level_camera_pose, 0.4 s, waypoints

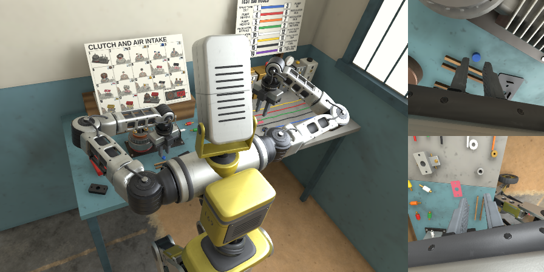R 317 719 942, 0 100 0, 70 0 -71, 26. L -77 894 831, 0 100 0, 76 0 65, 24. Base. Camera 1696, 7 68 73, 99 -10 0
R579680486500600500570500429026 L481723458500600500576500565024 B500500500

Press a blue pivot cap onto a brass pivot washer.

L480731458500600500576500565024
